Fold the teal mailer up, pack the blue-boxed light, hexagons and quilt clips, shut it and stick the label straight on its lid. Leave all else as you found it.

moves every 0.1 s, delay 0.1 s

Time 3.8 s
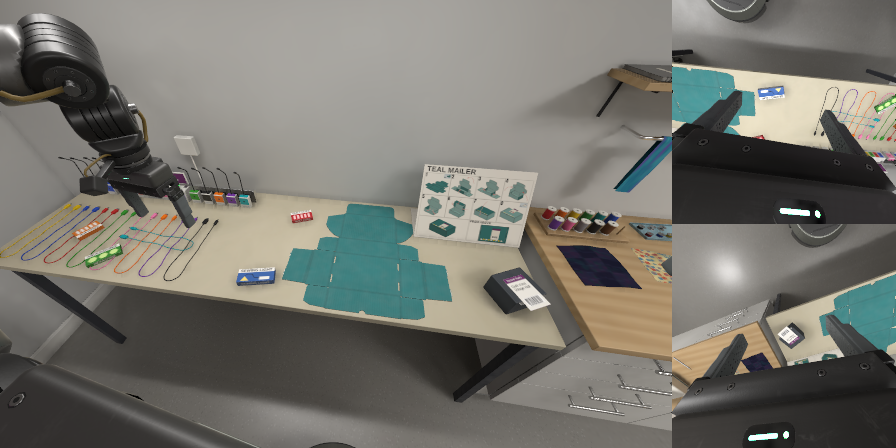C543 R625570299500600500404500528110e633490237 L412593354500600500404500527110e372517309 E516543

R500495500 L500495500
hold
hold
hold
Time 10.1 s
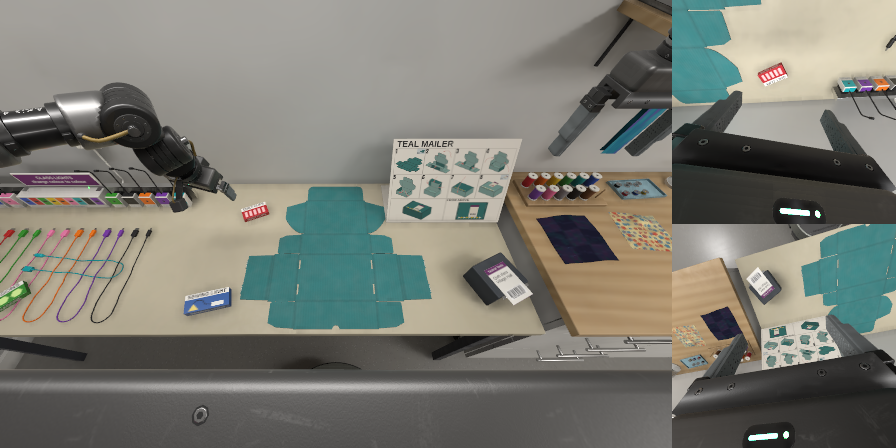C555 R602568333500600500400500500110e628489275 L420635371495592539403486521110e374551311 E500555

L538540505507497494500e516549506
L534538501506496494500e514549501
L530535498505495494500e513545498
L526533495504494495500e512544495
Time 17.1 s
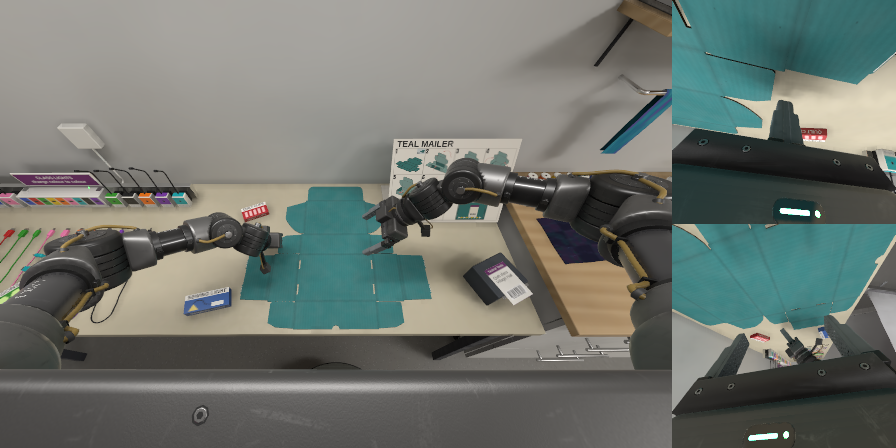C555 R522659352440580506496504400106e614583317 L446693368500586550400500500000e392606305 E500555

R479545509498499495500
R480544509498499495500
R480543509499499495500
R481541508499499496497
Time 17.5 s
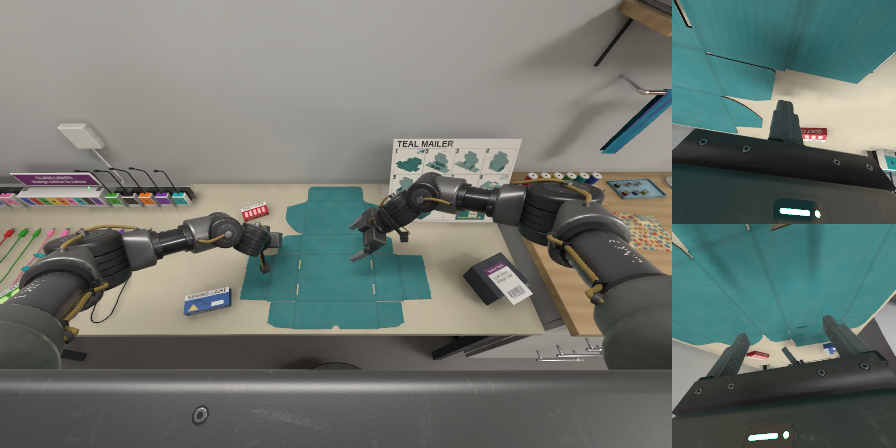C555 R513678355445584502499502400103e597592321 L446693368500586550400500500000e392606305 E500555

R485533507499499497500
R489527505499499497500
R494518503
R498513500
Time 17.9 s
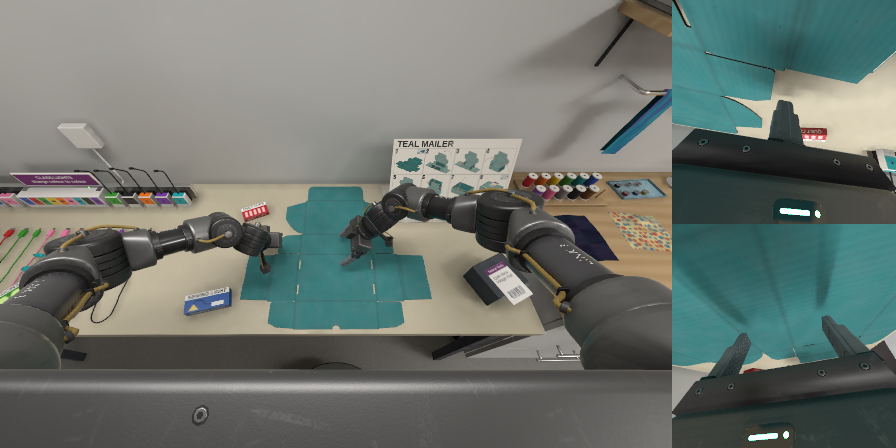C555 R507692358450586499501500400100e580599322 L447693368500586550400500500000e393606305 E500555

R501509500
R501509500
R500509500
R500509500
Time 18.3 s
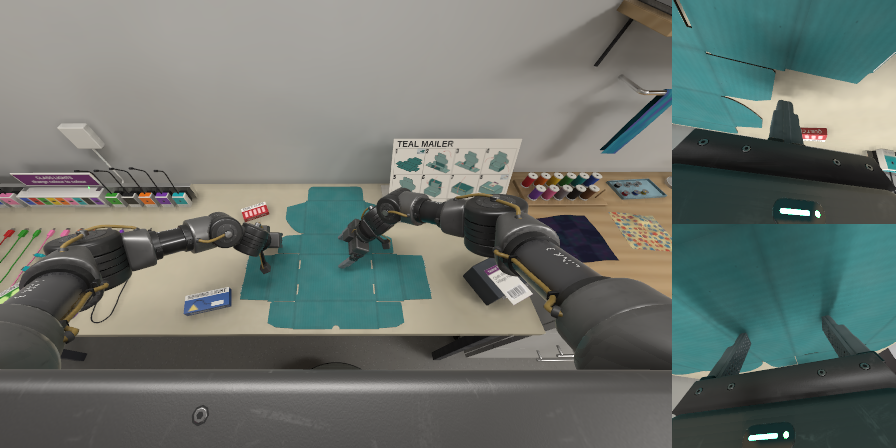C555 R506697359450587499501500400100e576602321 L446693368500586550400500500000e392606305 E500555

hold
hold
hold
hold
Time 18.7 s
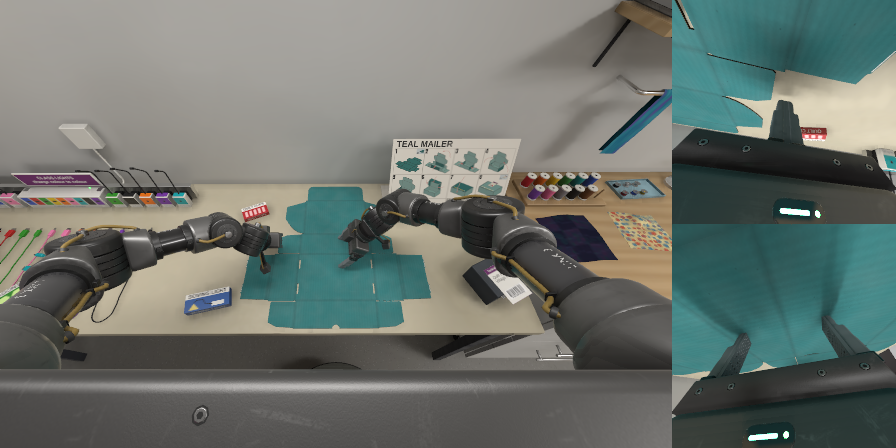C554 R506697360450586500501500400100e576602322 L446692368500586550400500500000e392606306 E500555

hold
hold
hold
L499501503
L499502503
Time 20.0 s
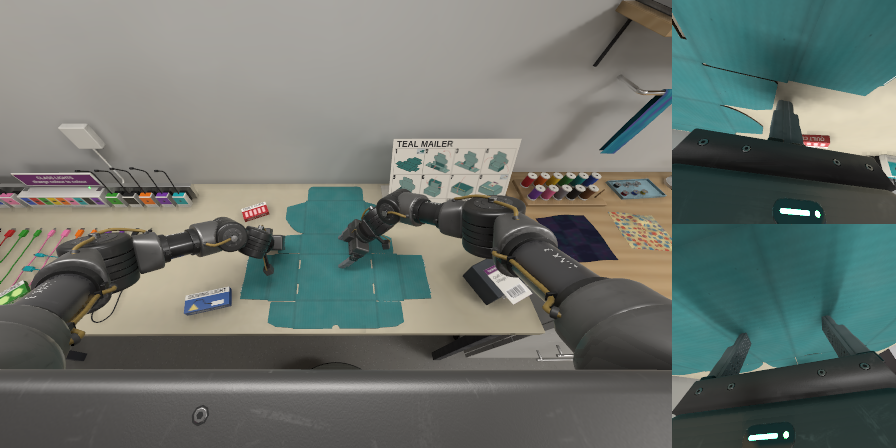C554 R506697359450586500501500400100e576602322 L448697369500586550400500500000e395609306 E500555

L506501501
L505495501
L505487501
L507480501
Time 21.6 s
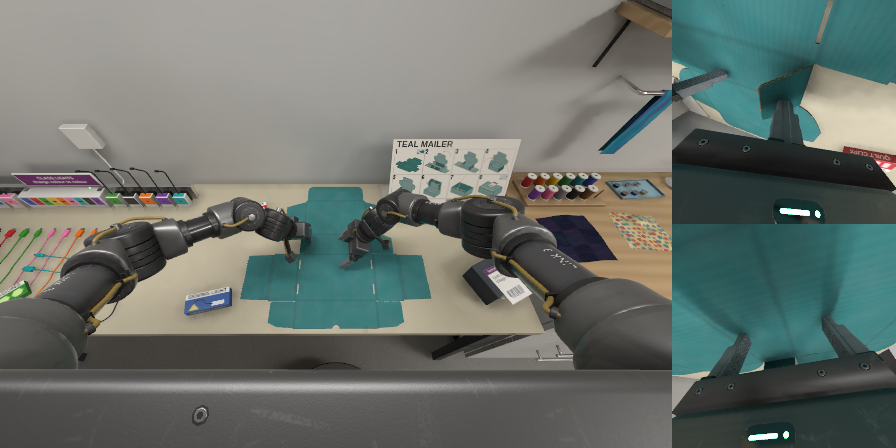C554 R506698360450586500501500400100e576602322 L477689370529588538404527511000e405608311 E500555

L512522504495504491500
L506514503498502495500
L501506502
hold
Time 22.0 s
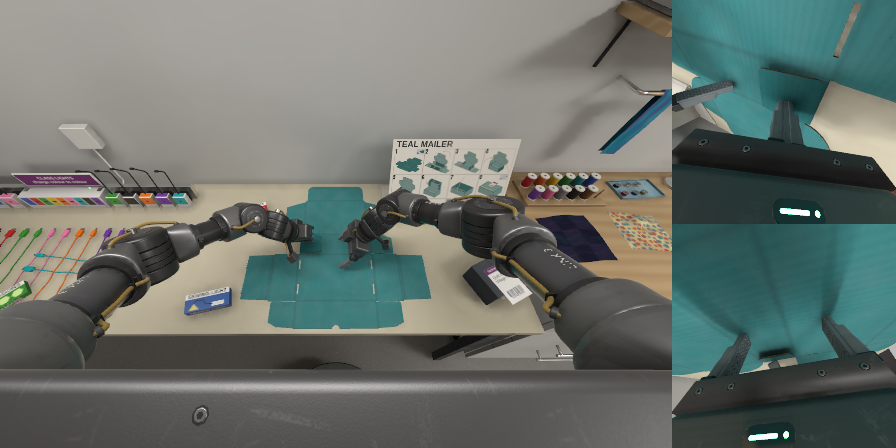C554 R506698359450586500501500400100e575602322 L481695371540586532408538514000e410612311 E500555

hold
L500502501499500500500
hold
hold
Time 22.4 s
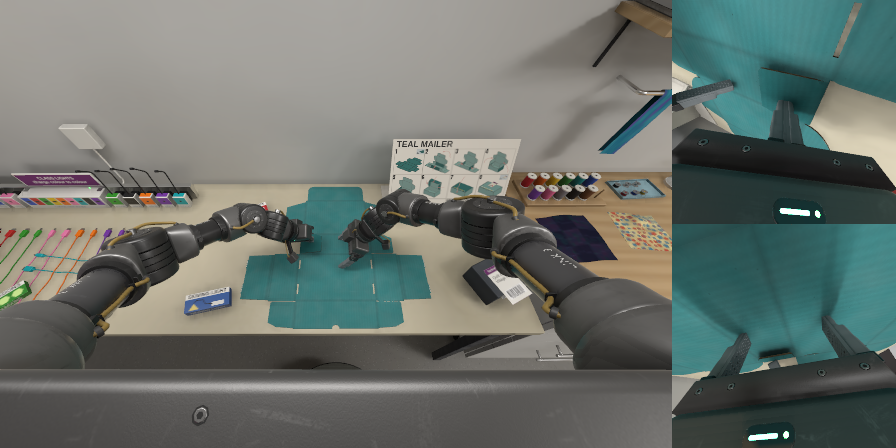C554 R506698360450586500501500400100e575602322 L481696371540586532409538514000e410612310 E500555

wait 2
L500499500
L500486495
L500473488500501500500
L502468478502505501500e475488498
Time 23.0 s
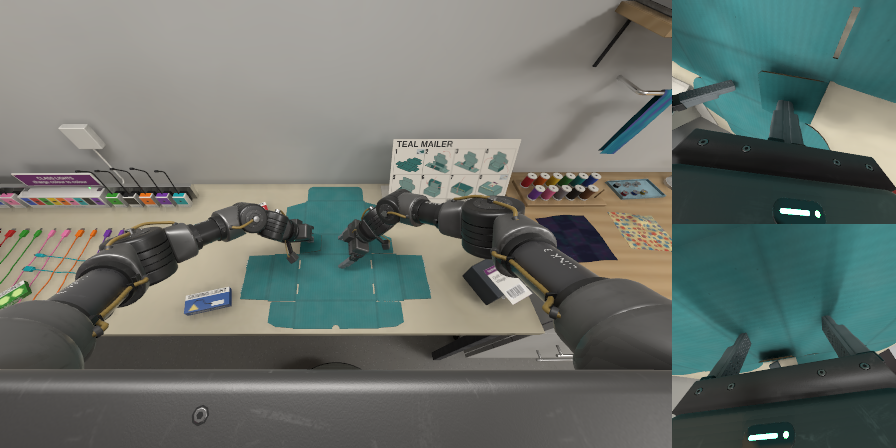C554 R506698359450586500501500400100e575602322 L481693370540586532409538514000e408611310 E500555

L504471469503511501500
L507481462505519502500
L508491458507524503500
L509498455507527503500
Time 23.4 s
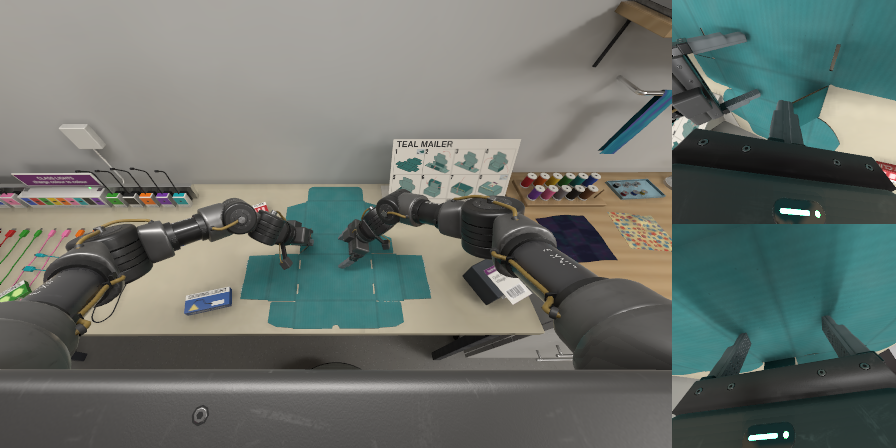C554 R506698360450586500501500400100e575602322 L482682360542585531410536525000e398607309 E500555

L509501455507527503500
L509502455508527503500e491500495
L509503454508527503500
L508503455507527503500
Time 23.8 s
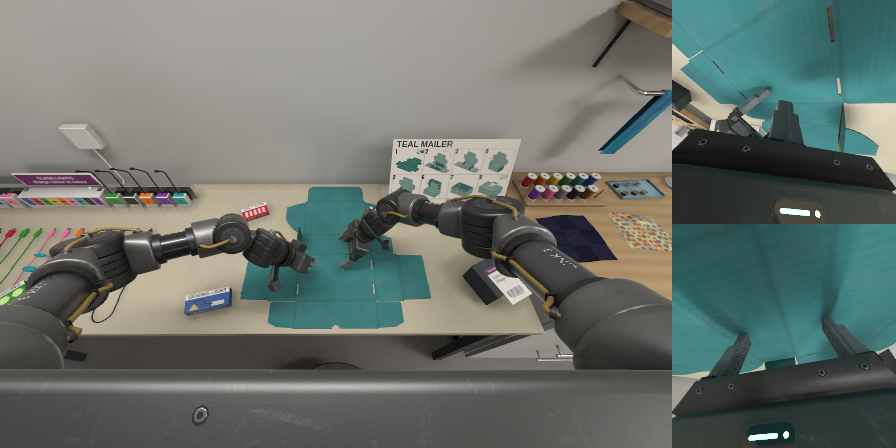C554 R506698360450586500501500400100e576602322 L486681338549584522428525564000e393607305 E500555

L509503455507527503500
L508503454508527503500
L508503454508526503500e503503499
L508504454508527503500
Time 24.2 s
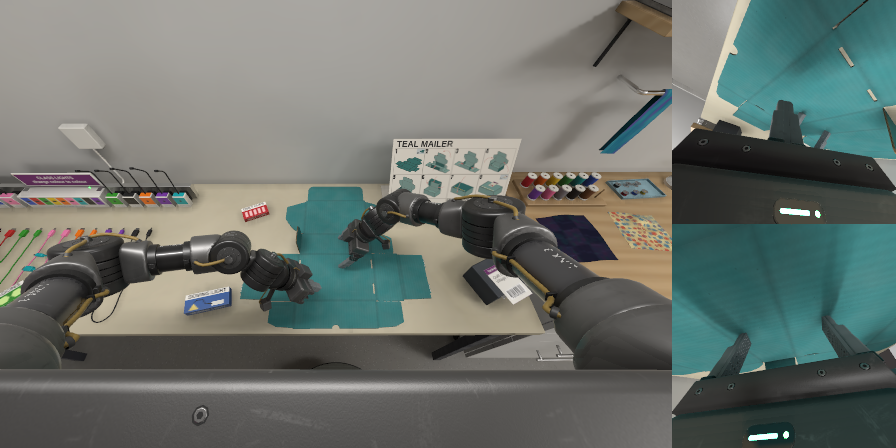C554 R506697360450586500501500400100e576602322 L490681319552585512457514589000e392609303 E500555

L508506457507526503500
L506515460506522503500
L505522465505517502500
L502526476502510501500
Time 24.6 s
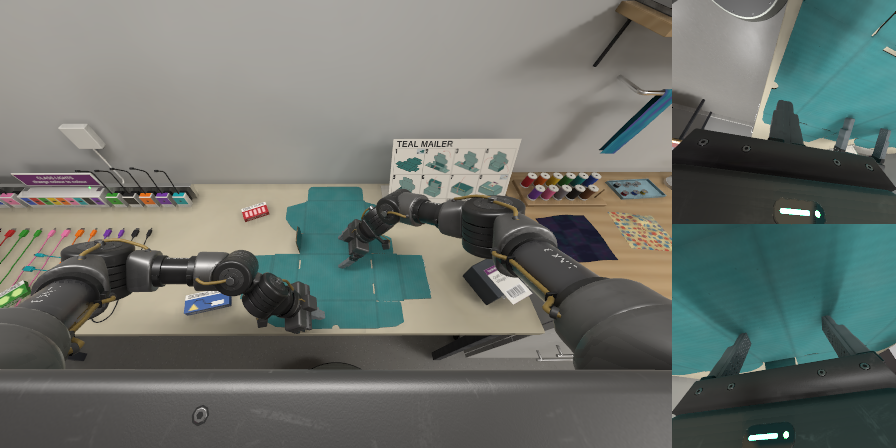C554 R506697359450586500501500400100e575602322 L493684300551586503491502600000e395612303 E500555

L501524488
L500516496
hold
hold
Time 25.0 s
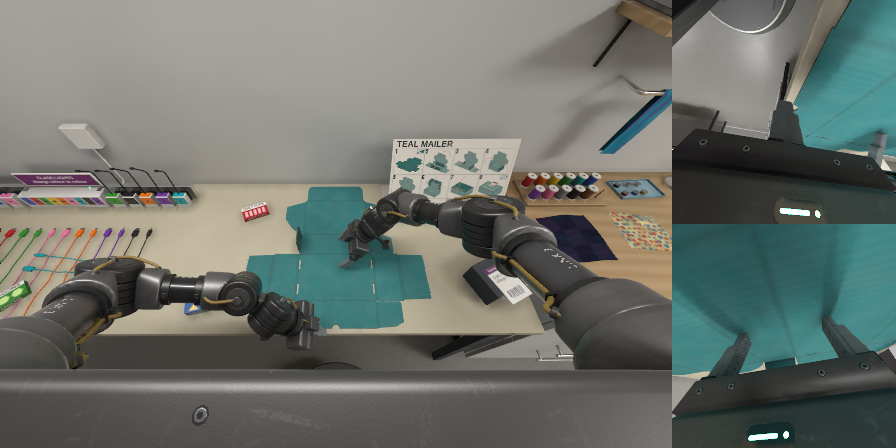C554 R506697360450586500501500400100e576602322 L494693293550587500500500600000e397617298 E500555

L499501502
hold
hold
L501507503
L502513504
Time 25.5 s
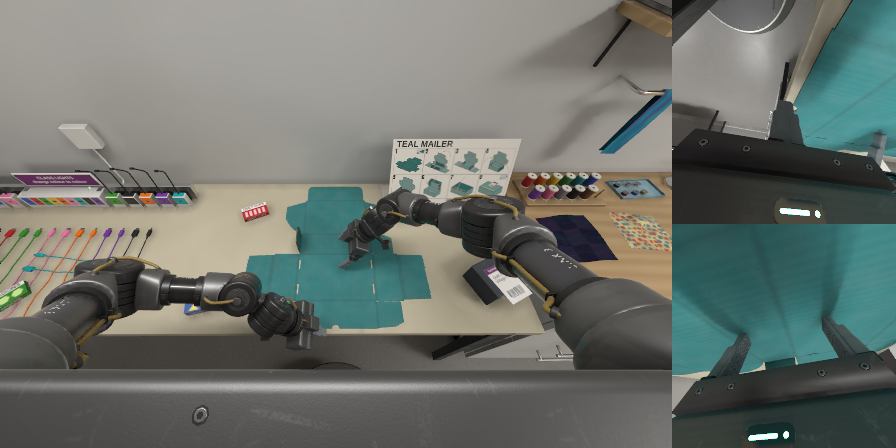C554 R506697360450586500501500400100e576602322 L494694293550587500500500600000e396618298 E500555

L501513505
L500509507e503500502
L500504508
L500501509
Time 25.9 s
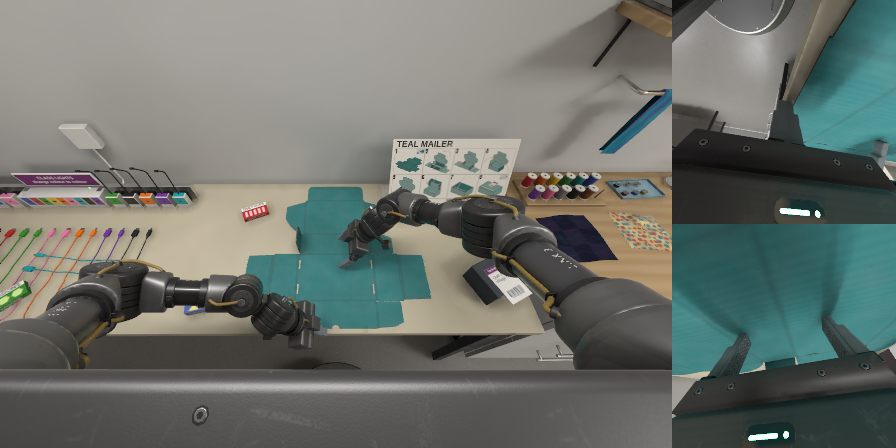C554 R506697360450586500501500400100e576602322 L494698294550587500500500600000e398619297 E500555

L501497508
L501491508
R500509499 L501483509501499500500
L501478511
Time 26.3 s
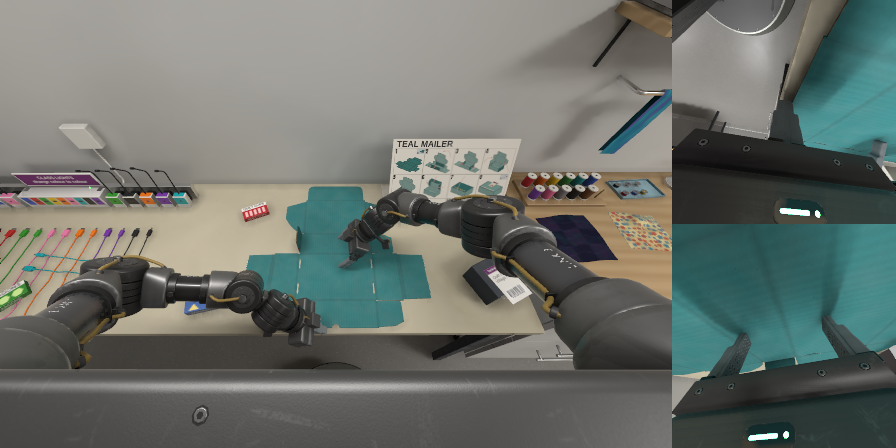C554 R506697360450586500501500400100e575602322 L494697296550587499500501600000e398618299 E500555

L501475514
L501475517
L501476523
L501478527
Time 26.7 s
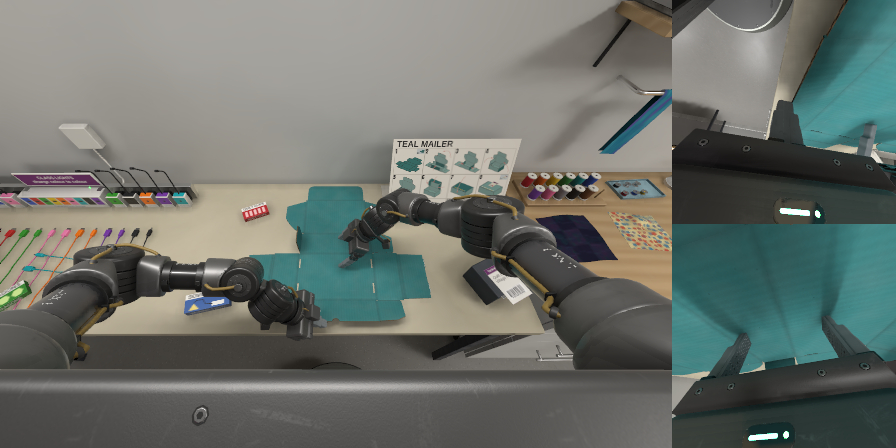C554 R506697360450586500501500400100e575602322 L494688299549587499500501600000e397613303 E500555

L501485533
L501494537e504485514
L501503542
L500511542
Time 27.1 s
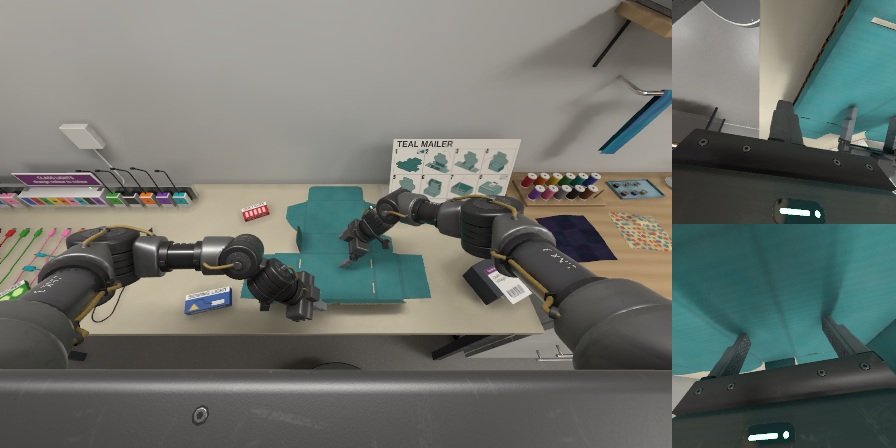C554 R506698360450586500501500400100e575602322 L494681309550587499500501600000e398606310 E500555

L500516540
L499518537
L499522530
L499524522
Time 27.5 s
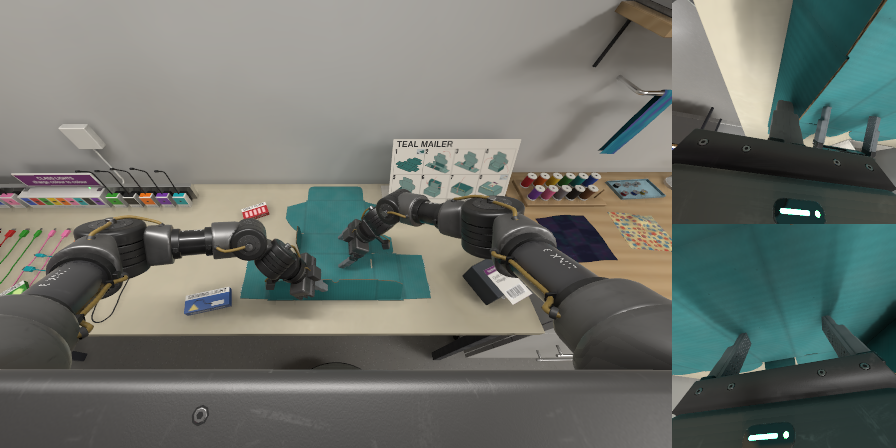C554 R506698360450586500501500400100e575602322 L494685322550586500500500600000e402605312 E500555

L499522514
L499523511
L498521511
L498519509
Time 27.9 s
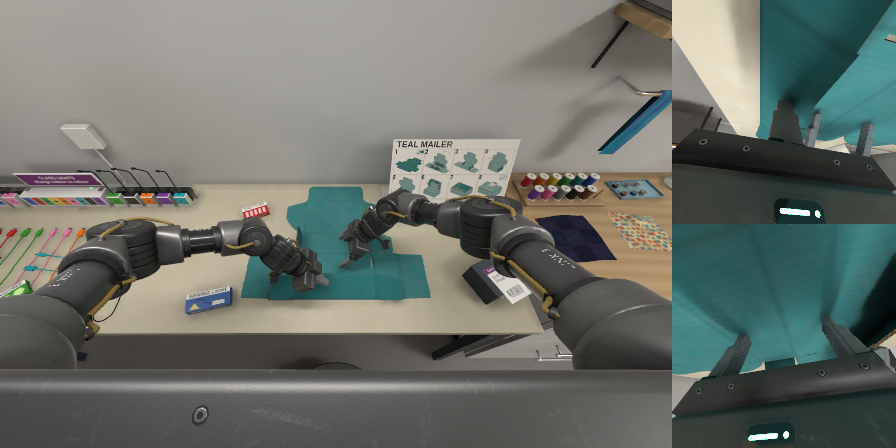C554 R506698361450586500500500400099e575602323 L495691330551586500501500600000e405607313 E500555

hold
hold
hold
hold
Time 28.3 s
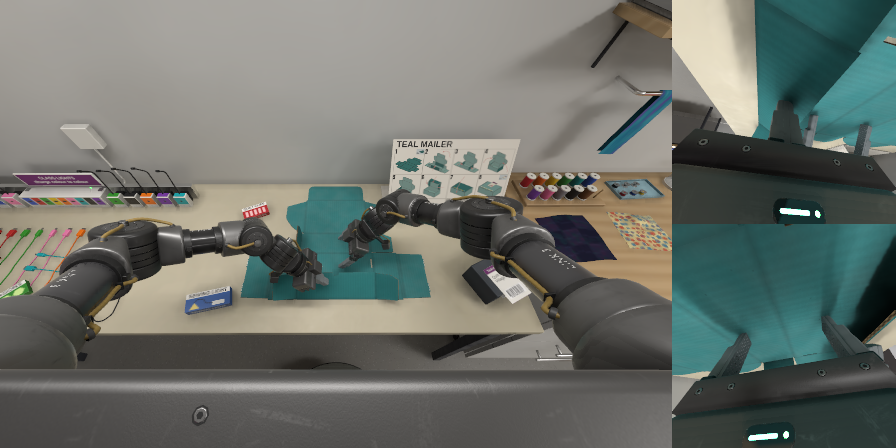C554 R506698360450586500501500400099e575602323 L494692331551586500500500600000e405608313 E500555

hold
hold
hold
hold
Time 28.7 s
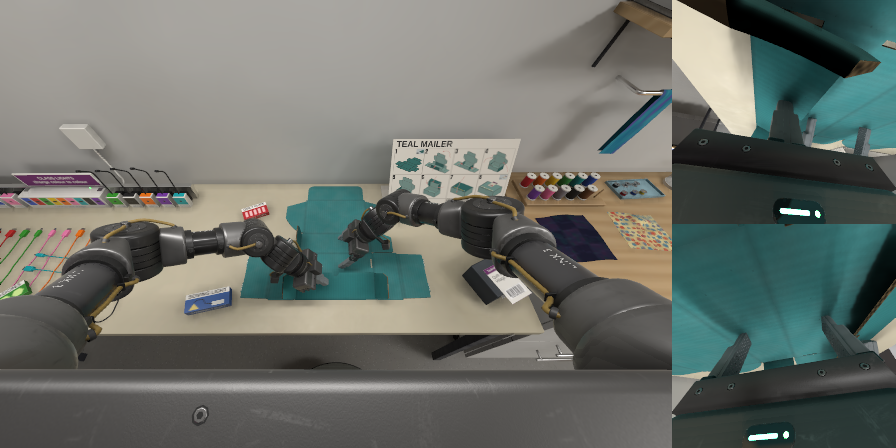C554 R506698360450586500501500400099e575602322 L494693331551586500500500600000e405608312 E500555

hold
L498505502
L498492494
L496478483e486490502
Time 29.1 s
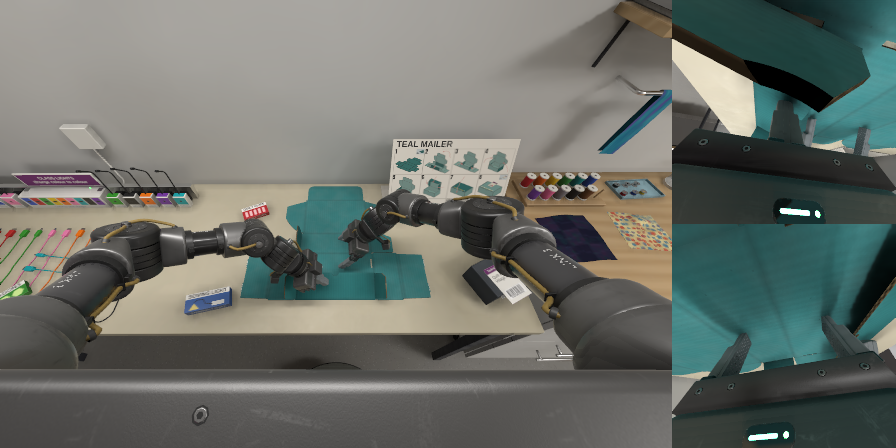C554 R506698360450586500501500400099e575602322 L494693331551586500500500600000e405608312 E500555

L493472472
L490475466
L485482463500500500500
L481489463501500500500
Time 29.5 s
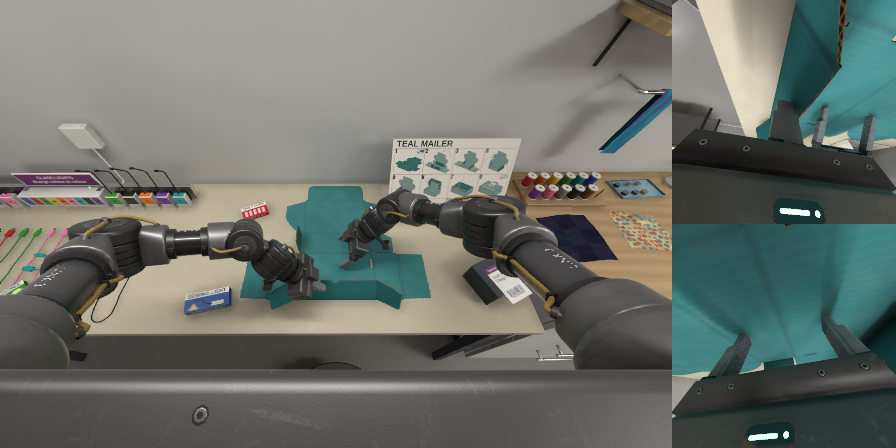C554 R506697359449586500501500400099e576602322 L493684322550587501499499600000e398604311 E500555

L475496467503500500500
L469503472505500500500
L462510480506501500500
L459515487506501500500
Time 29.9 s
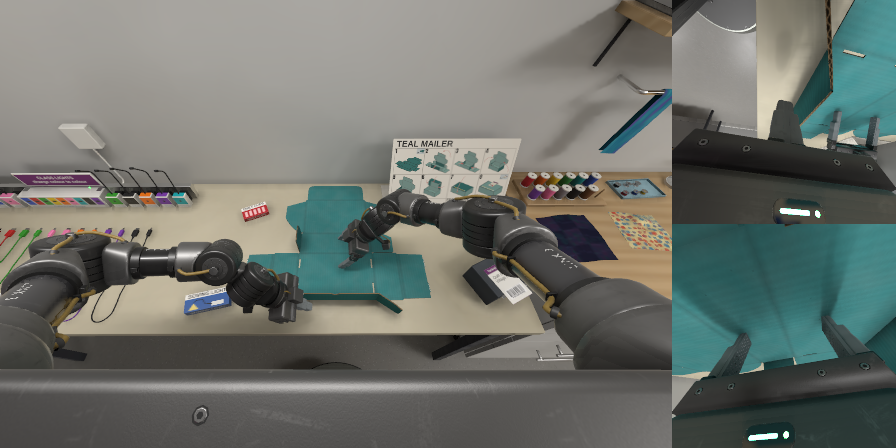C554 R506697359449586500501500400099e576602322 L482680306550587505499495600000e385605302 E500555

L459518493507500500500e465496462
L460522496507500500500
L463526502507500500500
L468528507506500500500
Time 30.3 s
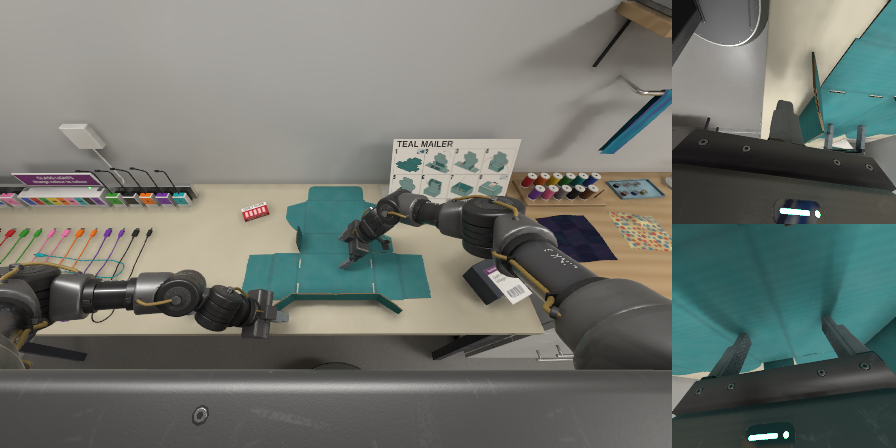C554 R506698359450586500501500400099e576602322 L466687301549586513500485599000e371604286 E500555

L479519507504500500500
L492508504
hold
hold
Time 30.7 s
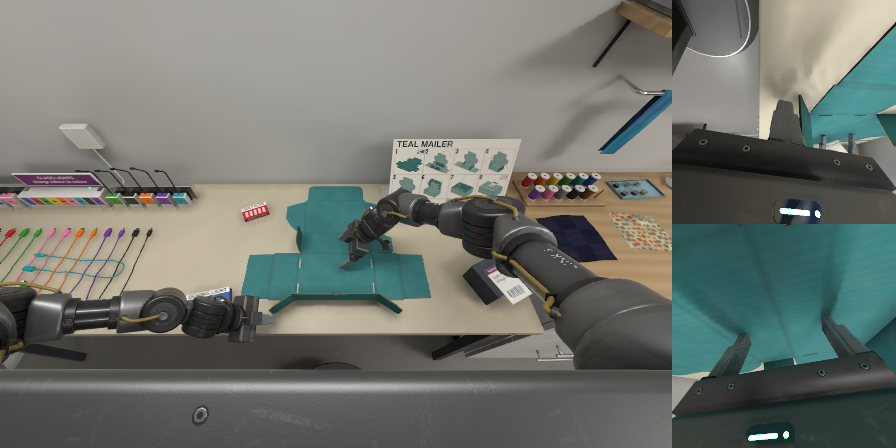C554 R506698359450586500501500400099e576602322 L457695302550585518500479598000e367605279 E500555

hold
L497498516500500500510
L494495529500500500521
L494494533
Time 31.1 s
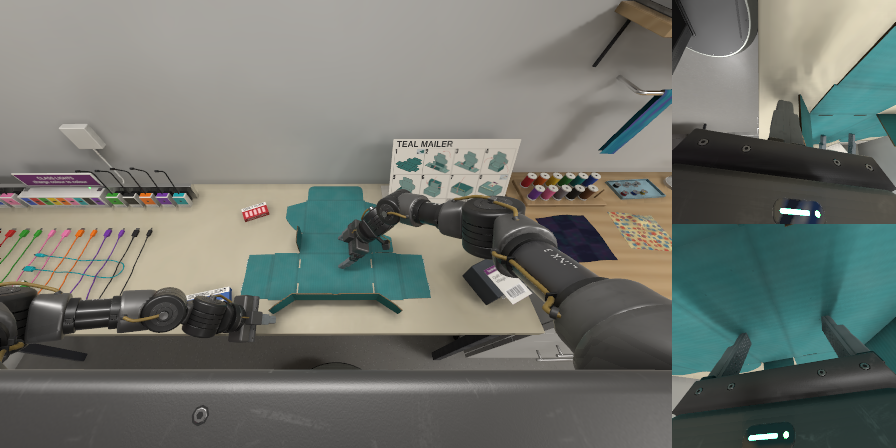C554 R506698360450586500501500400099e576602322 L456694304549585518500479598000e367604280 E500555

L498495527499500500528
L502497521
L506498515500500500527
L511499511
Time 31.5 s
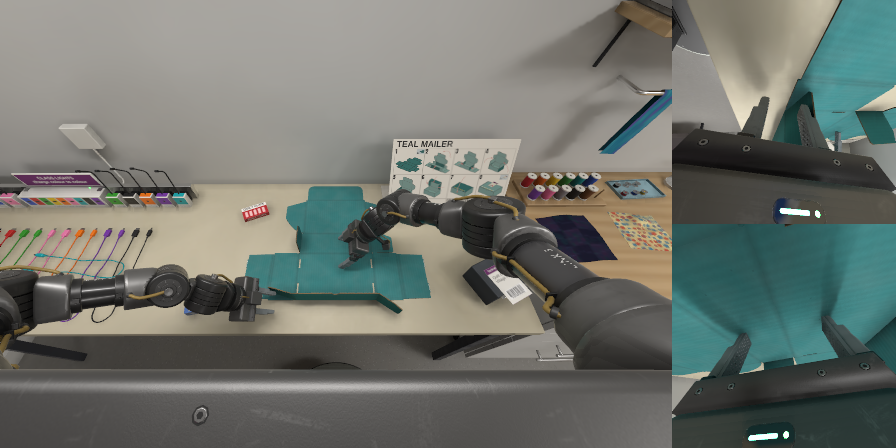C554 R506698359450586500501500400099e576602322 L455692315550585518500479598041e368602285 E500555

L517499512500500500514e512503514
L524499512498500500500e517505519
L529499512497500500495e522506522
L533500510495500500500
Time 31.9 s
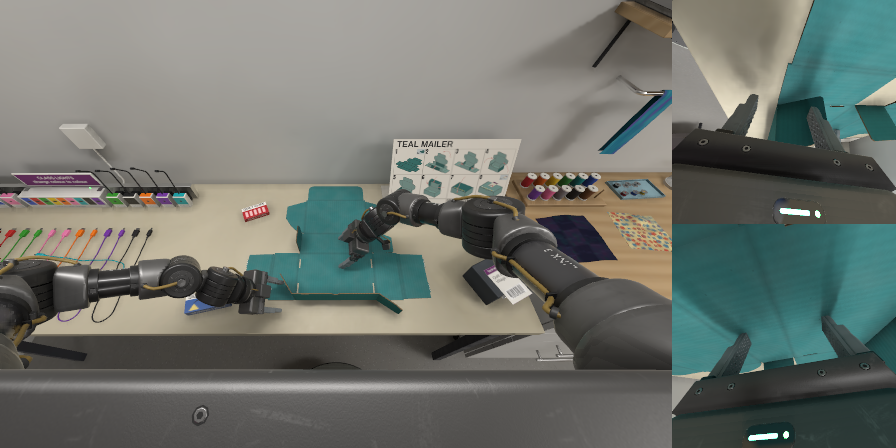C554 R506698359450586500501500400099e576602322 L462691319549585518500480598069e374603290 E500555

L534501507494500500478
L532501505493500500500
L527502501493500500478
L520502498494500500500
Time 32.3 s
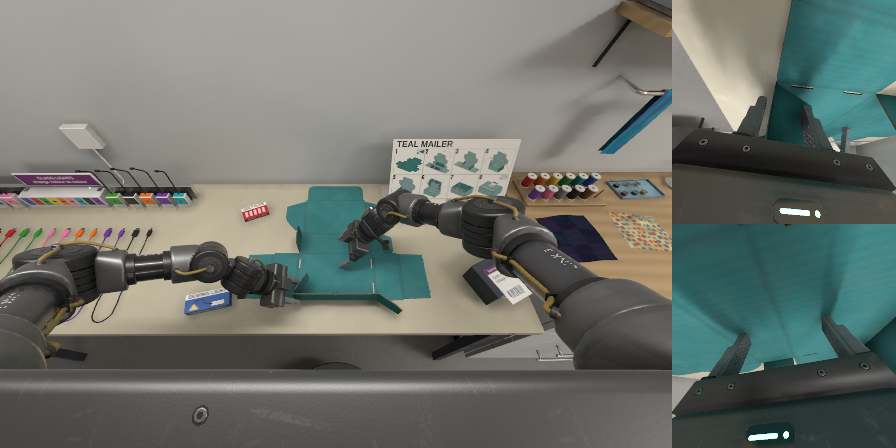C554 R506698359450586500501500400099e576602322 L475691322549586511500487599047e385607299 E500555

L515502495495500499476
L510501495
L506501496499500500500
L505501498
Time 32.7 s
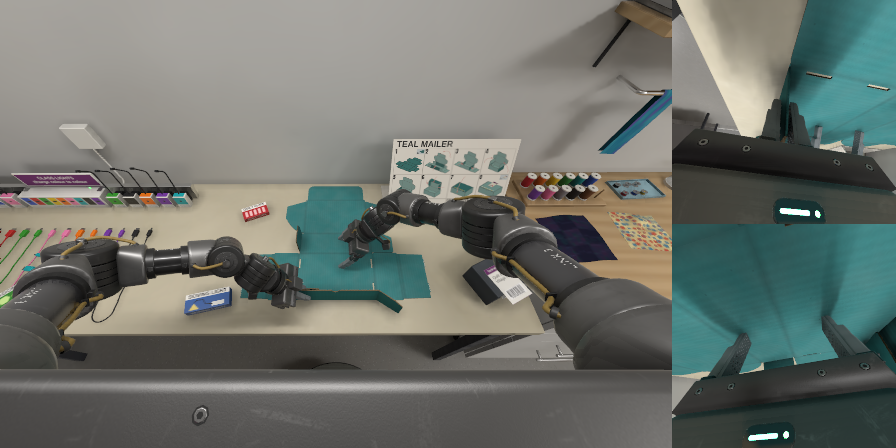C554 R506698360450586500501500400099e576602322 L481692320550587506499494600010e390608302 E500555

L505501500499501499517
L504501504
L504501508499501499535
L502501512
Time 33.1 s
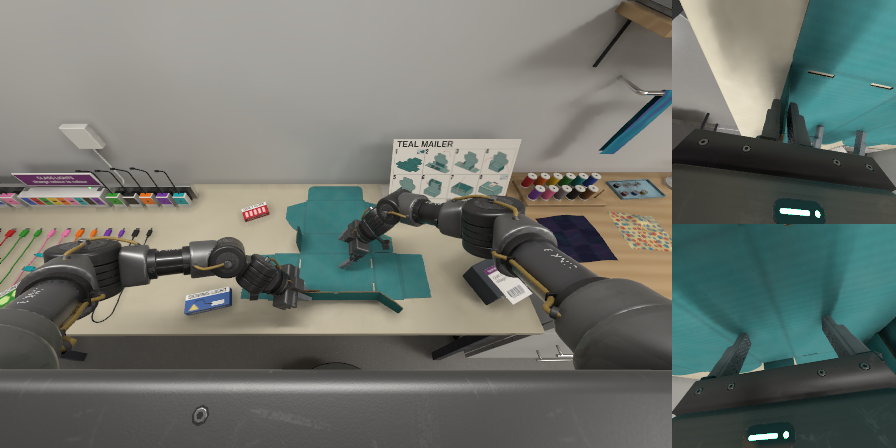C554 R506698359450586499501500400100e576602322 L483691319550587505500494600017e391609303 E500555

L501500512500500500532
L500500512
L500500511500500500523
L501501512
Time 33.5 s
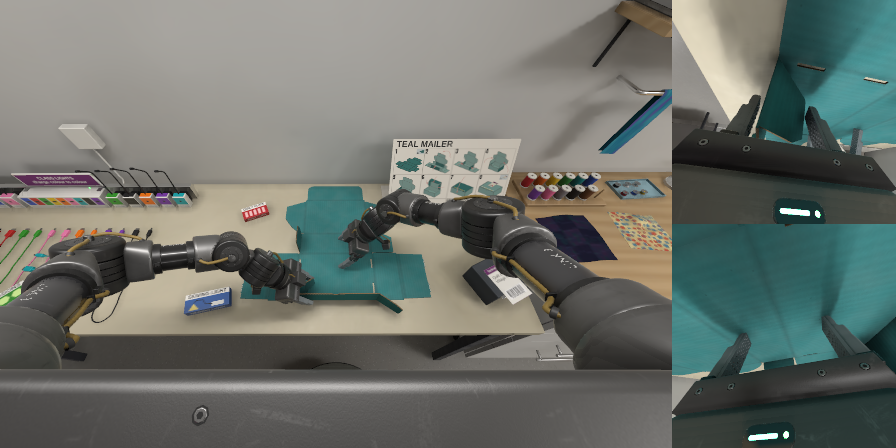C554 R506698359450586499501500400100e576602322 L483691323550586505500494600064e392608304 E500555

R501506499 L501498511
R505491494501501499500 L499484506e497488508
R512474486502501499486e540485502 L498469501499499500500
R520464477503500500500 L498462498499493501500
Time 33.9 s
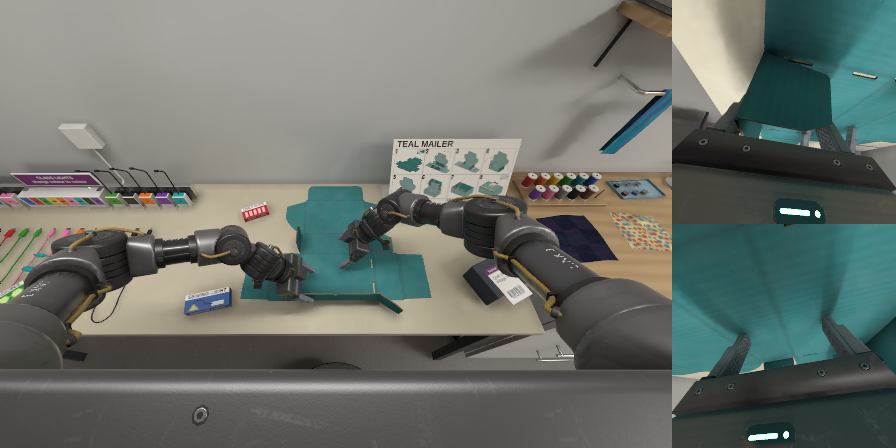C555 R507697357450587500501500400100e579602321 L484689326550586505500494600082e393606305 E500555

R527466469503500500471 L499464497499487501500
R530471464503500501500 L501470502498480501500
R529473465503500501476 L503477508497475501504
R529476466502499500500 L506484515497472501500
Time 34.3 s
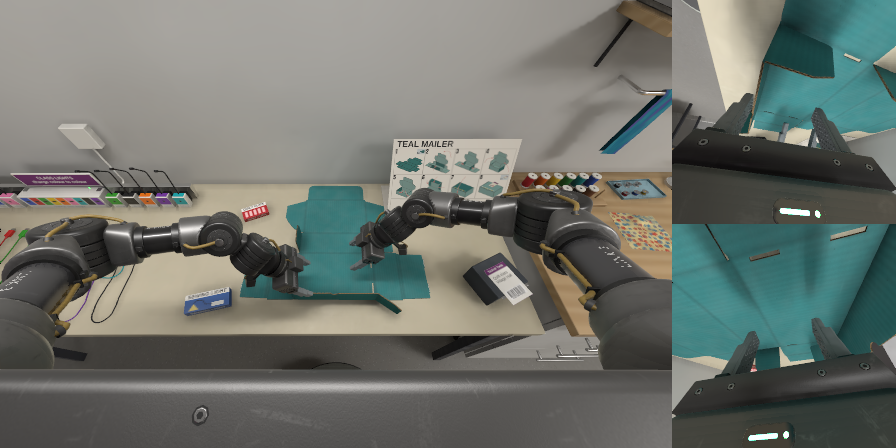C554 R515685348451587504500504400074e601595319 L483676326548587510487495599082e389600308 E500555

R529476466502499500485 L508490520498472501508
R530475466502500500500e541484481 L510495522498472501500
R530476464503500500485e540484479 L510499522497472501504
R529479462503500500500 L510502521497472501500e533500516
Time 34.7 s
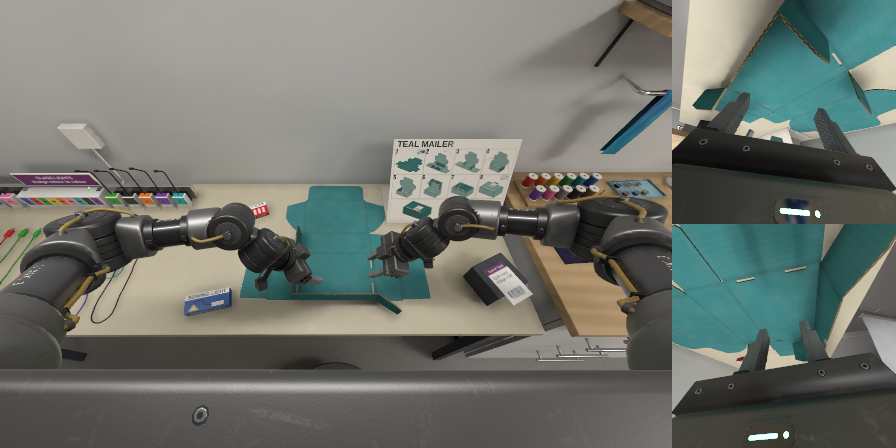C555 R529673332450587508500509400043e619590310 L486669333539588526446499584090e396600311 E500555

R528485460502499500485 L509503521497472502503
R525494458502499500500 L509505521498472502500
R523505456502500500485 L508509520497472501504
R519517457503500500500 L506513517497472501500
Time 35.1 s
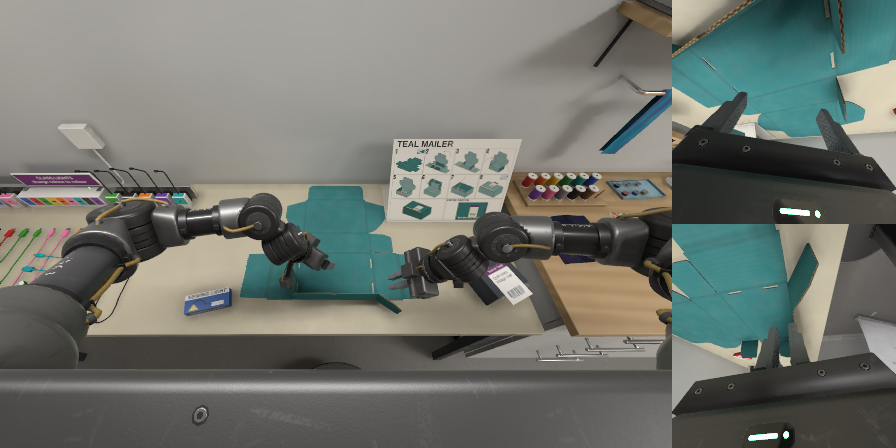C555 R539666318451586511501513401014e634586300 L489670341527590534420500560097e410601318 E500555

R515526462503500501500 L504517514498472501504
R510538473503500501500 L502520510498472502500
R506546488503500500500e499525480 L500523508498473501500
R502551500503500500500e490526491 L500530506498481501500e522512495
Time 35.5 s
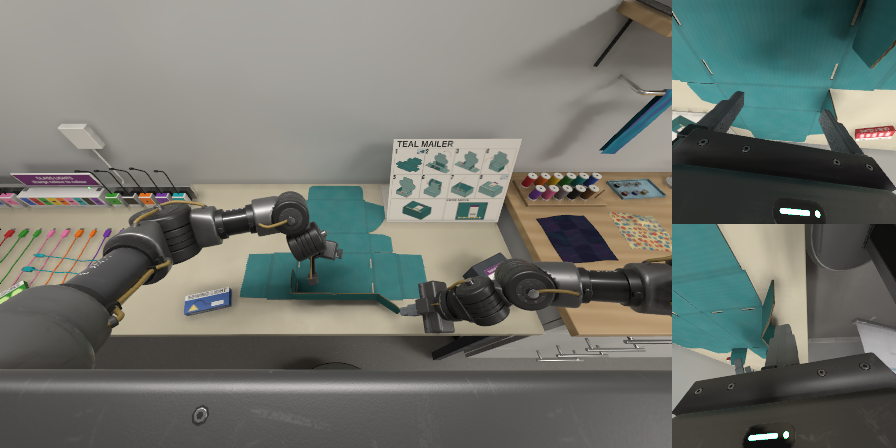C555 R546674302450585514500516401000e641593284 L492676348510592539403501524105e424605319 E500555

R500548506502500500500 L499536505499489501500e512511493
R499531505502500500500 L498534503e505509493
R499512502 L499529502
L500519501
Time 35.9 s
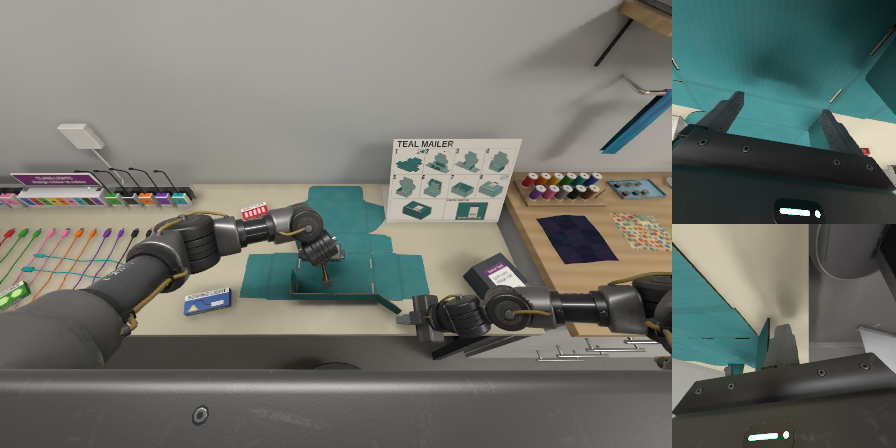C555 R547694301450585517500520402000e637602281 L492689350499593537400499500105e431610316 E500555

L500512499500500499500
L500508500
L499509500
L500509500
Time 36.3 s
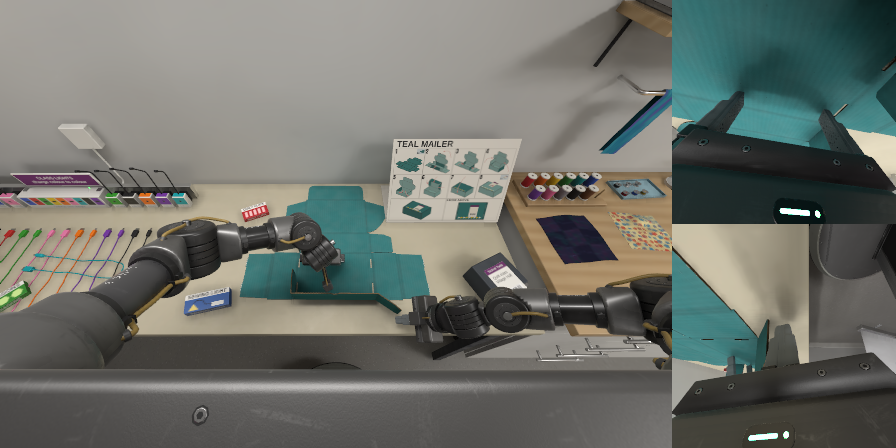C555 R547695302450585518500521402000e637603282 L492697351500593538400500499105e431612315 E500555

L500508500
L500510500
L500512500
hold
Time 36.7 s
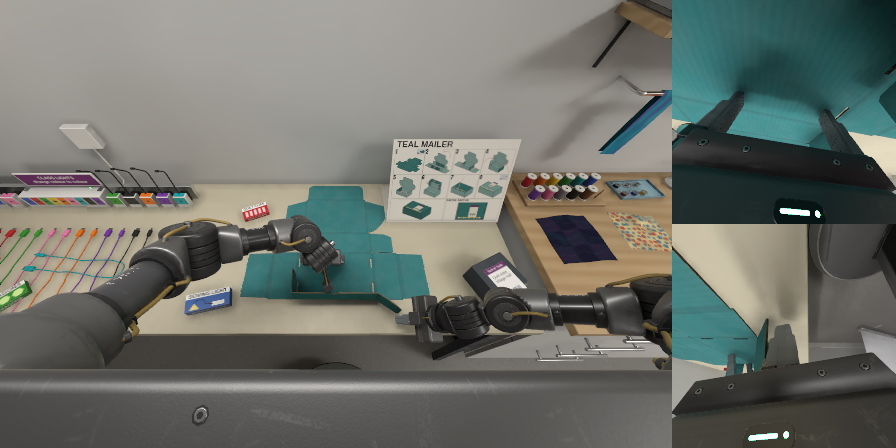C554 R547695302450585518500521402000e637603283 L492698352500592538400500500105e432613315 E500555

hold
hold
hold
R501500503
R501501504
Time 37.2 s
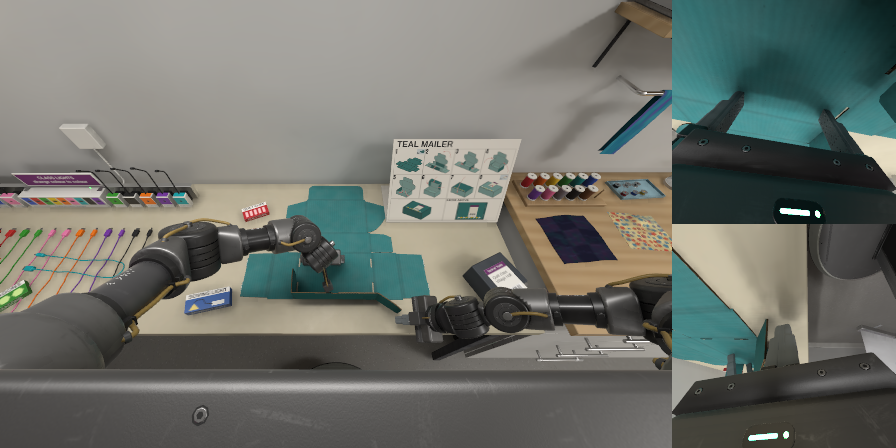C554 R547695302450585518500521402000e637603283 L492698352500592539400500500105e432613315 E500555

R500501504
hold
hold
hold
R503498516499501500510
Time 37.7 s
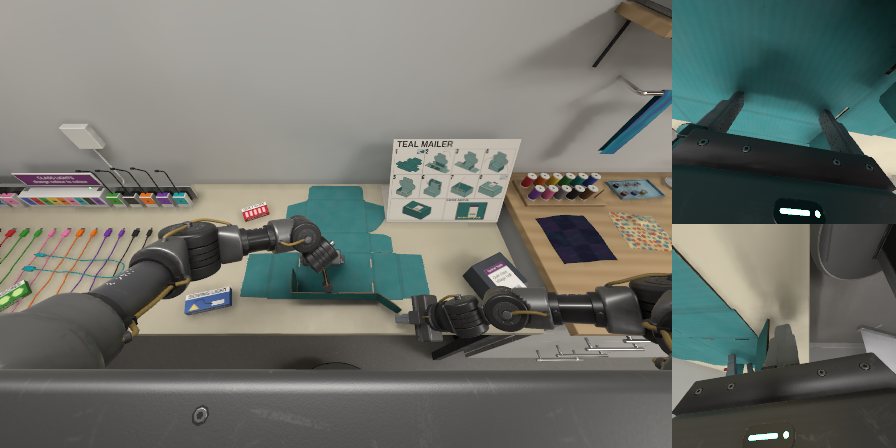C554 R547695303450585518500521402000e637603283 L492698352500592539400500500105e432613315 E500555

R506495530499501500521
R505494535
R499494531500500501535
R497497521
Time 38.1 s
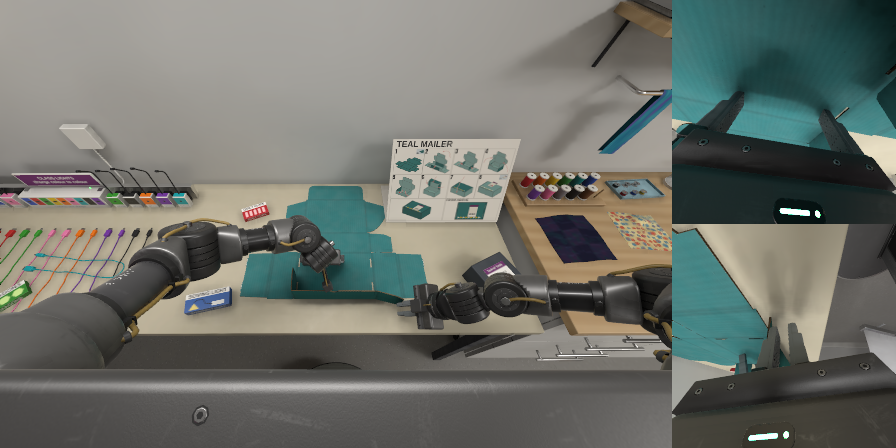C554 R549693311450585518499521402020e636600287 L491698352500592539400500500105e431613315 E500555

R495498515500500500527
R489499511
R483499511500500500515
R476499512498500500500
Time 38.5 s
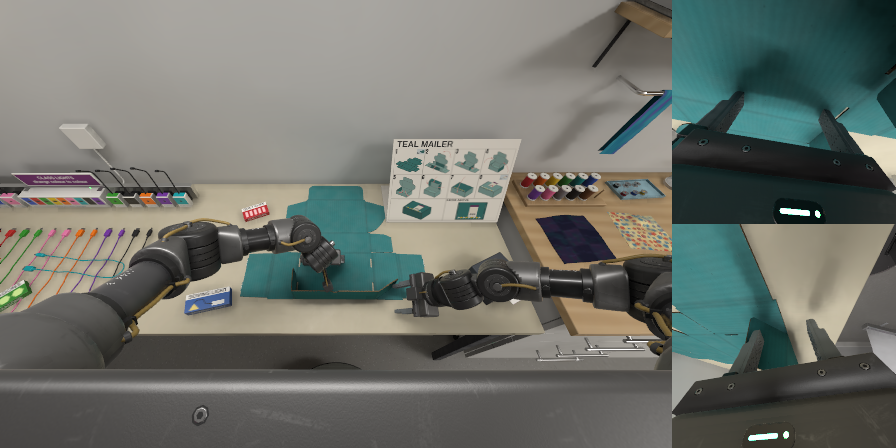C554 R547692317450585518499521402061e634600290 L492698352500592539400500500105e432613315 E500555

R471499514497500500494
R467500512495500500500
R466501508494500500478e470505526
R468502504493500500500e471504524
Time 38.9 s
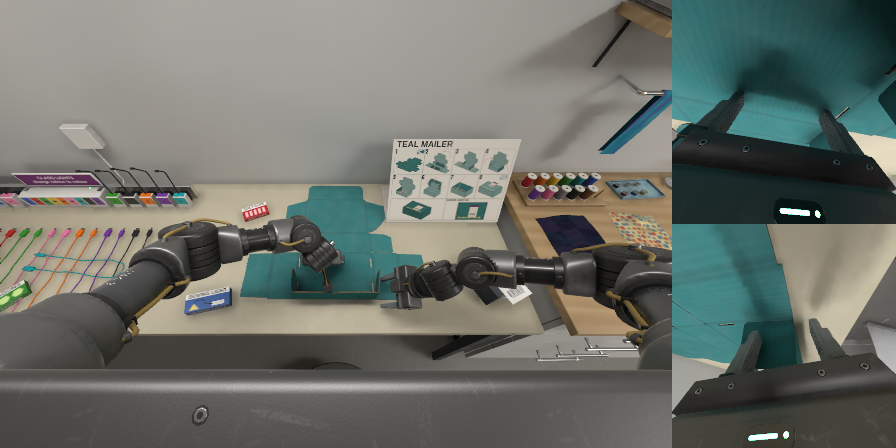C554 R537691321450585516499518402067e625603298 L492698352500592539400500500105e431613315 E500555

R473502501493499499478e475504518
R480502498494499500500e481504511
R485501496495500500476
R491502495
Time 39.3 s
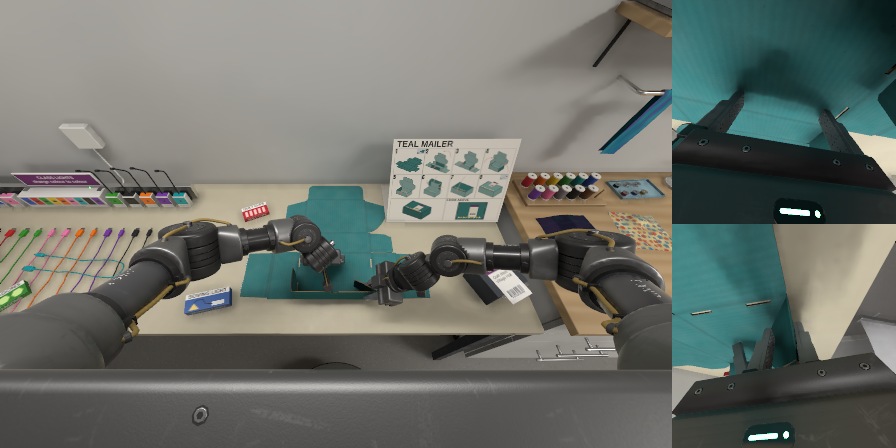C554 R524691321450586507500508400028e615605305 L492698352500592538400500500105e432613315 E500555

R493501497498500500494
R495501498
R495501500499499501518
R495501503
